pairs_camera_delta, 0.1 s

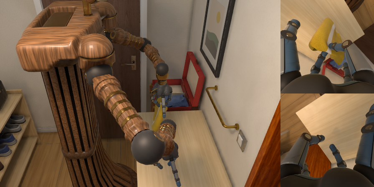R 139 395 1341, 1 81 58, 92 -23 31, 30, tips 0 -25 179, 144 0 159, 0 25 178, -145 0 159. L 150 78 1667, 5 82 57, -100 6 -1, 8, tips 0 20 176, 116 0 177, -1 -8 176, -116 0 177. Base. Camera 1341, -1 -81 -58

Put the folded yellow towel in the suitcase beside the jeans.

R: position x=+0 y=+0 z=+0 grip=+1 thumb thumb_x=+0 thumb_y=+0 thumb_z=+1 index index_x=+2 index_y=+0 index_z=-2 middle middle_x=+0 middle_y=+1 middle_z=+1 ring ring_x=-2 ring_y=+0 ring_z=-2 | L: position x=+8 y=-31 z=+27 rotation rx=+0.5 ry=+0.3 rz=-0.4 grip=-8 thumb thumb_x=+0 thumb_y=-17 thumb_z=-10 index index_x=+1 index_y=+0 index_z=+0 middle middle_x=+1 middle_y=+25 middle_z=-18 ring ring_x=+0 ring_y=+0 ring_z=+0 | base forward=+0 left=+0 turn_left=+0.0
